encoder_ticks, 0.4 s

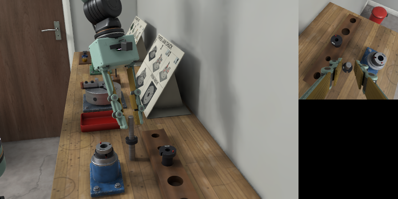R joints 19 28 126 113 -21 -68, 644 -333 143, 16 -41 -90, -93 -36 0, 38. Torso joints 152. Camera 557 -1085 530, 17 90 -40, 98 -19 -1
2267,2370,3478,3333,1809,1275,38,152

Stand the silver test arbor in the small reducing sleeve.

2267,2372,3479,3326,1810,1282,0,152
